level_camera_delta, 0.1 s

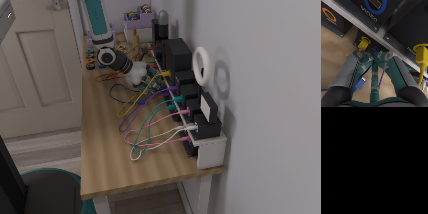R -30 614 964, 71 69 17, 1 23 -97, 10, tips 0 -13 145, 11 -4 143, 7 10 144, -6 11 144, -11 -5 144. Base. Camera 682, -1 60 80, 100 2 0

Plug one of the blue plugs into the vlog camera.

R501502500500500500490t500501499i500500500m498498499r501497499l502502499 B500500500
